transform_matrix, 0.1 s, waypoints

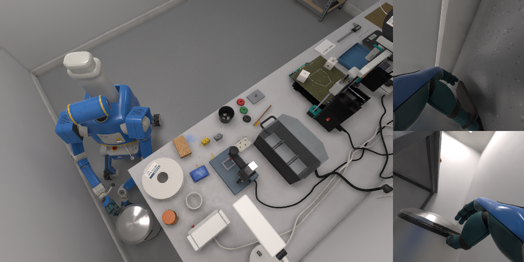R 584 16 365, 62 69 -37, 44 9 89, 42, tips 15 18 124, 21 75 125, 4 75 125. L 566 7 51, 36 47 -80, -79 61 0, 96, tips 15 12 123, 21 -106 124, 4 -106 125. Base. Camera 700 591 1897, -40 -1 -92, 5 100 -3
right matrix: -0.652 0.441 0.617 0.584 0.715 0.086 0.694 0.016 0.253 0.894 -0.371 0.365; gripper: 0.042; thumb: 0.015 0.018 0.124; index: 0.021 0.075 0.125; middle: 0.004 0.075 0.125
left matrix: -0.495 -0.789 0.364 0.566 -0.634 0.615 0.469 0.007 -0.594 0.001 -0.805 0.051; gripper: 0.096; thumb: 0.015 0.012 0.123; index: 0.021 -0.106 0.124; middle: 0.004 -0.106 0.125
base: 0.000 0.000 0.000

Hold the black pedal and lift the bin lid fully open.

right matrix: -0.651 0.444 0.616 0.590 0.716 0.087 0.693 0.024 0.254 0.892 -0.374 0.364
left matrix: -0.494 -0.789 0.365 0.568 -0.636 0.615 0.467 0.009 -0.593 -0.001 -0.805 0.044
base: 0.001 0.000 0.000
